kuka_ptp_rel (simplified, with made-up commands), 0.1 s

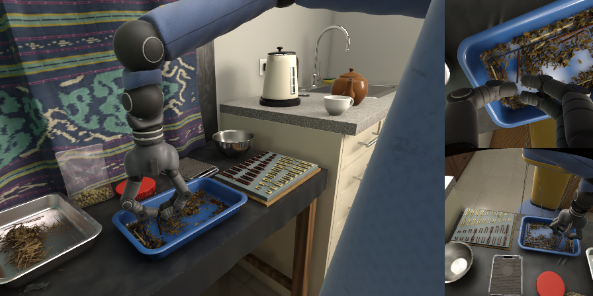R joints 105 -1 -108 109 -68 8 -63, 561 205 48, 0 0 -100, -14 -99 0, 4, tips 0 -14 158, 15 13 160, -15 12 160. Torso joints 566. Base. Camera 49 311 385, 83 -45 -34, -49 -87 -4

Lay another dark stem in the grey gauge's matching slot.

PTP_REL {A1 -0.80, A2 -0.17, A3 -0.74, A4 -1.04, A5 0.37, A6 -0.58, A7 -0.92}
